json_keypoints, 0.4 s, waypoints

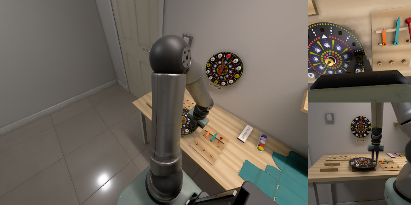R 121 -342 54, 1 -1 -100, -100 0 -1, 19. Base. Camera -7 97 673, 53 -46 -72, -66 -76 0
{"arm": {"points": [119.3, -340.0, 174.5, 140.2, -341.6, 54.7, 101.0, -341.7, 54.3]}, "base": [0.0, 0.0, 0.000]}

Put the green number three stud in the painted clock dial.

{"arm": {"points": [119.8, -340.8, 169.8, 131.0, -342.4, 49.9, 111.0, -342.5, 49.7]}}
